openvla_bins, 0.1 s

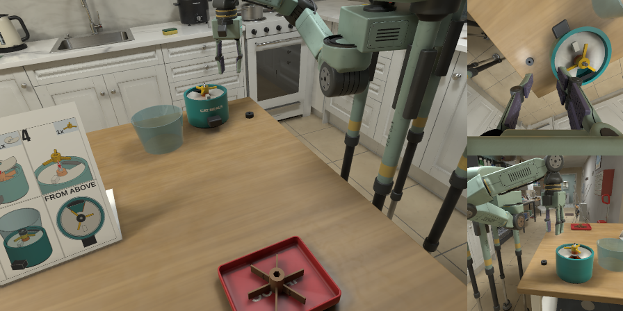R -12 -290 955, 6 82 57, -98 -5 18, 44. Base. Camera 481, -7 -82 -56

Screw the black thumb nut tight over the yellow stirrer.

138 140 135 127 109 116 94 128 128 128
